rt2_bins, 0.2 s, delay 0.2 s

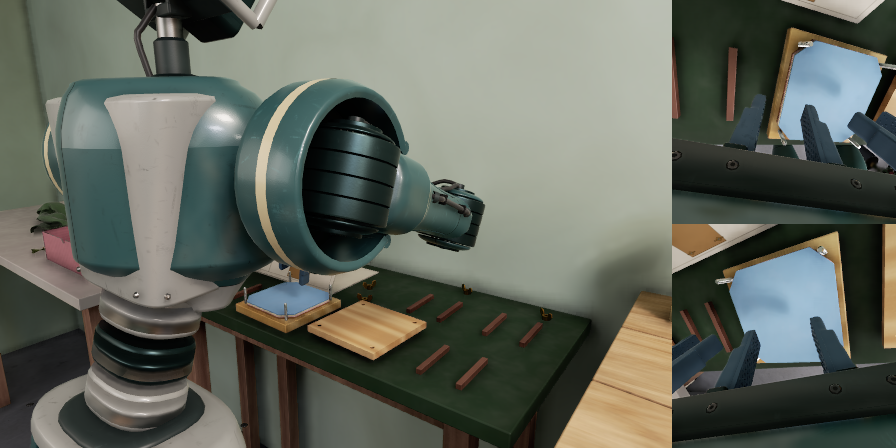R 372 165 94, 18 29 -94, -6 -95 -30, 53. L 377 280 95, 15 -22 -96, -6 -98 21, 38. Base. Camera -298 -508 434, 74 62 -25, 64 -77 -2

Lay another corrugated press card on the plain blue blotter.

0 128 128 128 128 128 128 132 128 128 128 128 128 128 167 127 150 128
